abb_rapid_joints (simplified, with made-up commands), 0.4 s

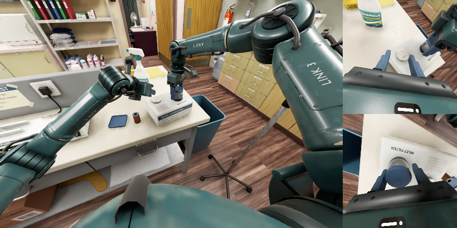R joints 115 16 -135 61 -49 73 165, 591 -167 113, 0 1 -100, -70 71 0, 65. L joints 62 17 -54 102 -145 78 35, 569 -21 163, 68 -39 -62, -51 -86 -1, 49. Torso joints 363. Base. Camera 110 -20 437, 71 -18 -68, -24 -97 0
T_ROB_R: MoveAbsJ [115.4,15.5,-135.0,61.4,-48.5,72.7,164.8], v10, fine, tool0;
T_ROB_R: g_MoveTo 64.8;
T_ROB_L: MoveAbsJ [62.4,16.8,-54.0,102.5,-145.3,78.0,34.6], v10, fine, tool0;
T_ROB_L: g_MoveTo 49.2;
Set_torso [363.3];
Set_base [0.0,0.0,0.0];

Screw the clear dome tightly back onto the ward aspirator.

T_ROB_R: MoveAbsJ [111.2,19.0,-124.6,61.7,-59.0,76.9,125.0], v150, fine, tool0;
T_ROB_L: MoveAbsJ [62.4,16.8,-54.0,102.5,-145.2,78.1,34.6], v10, fine, tool0;
Set_base [0.1,0.0,0.0];
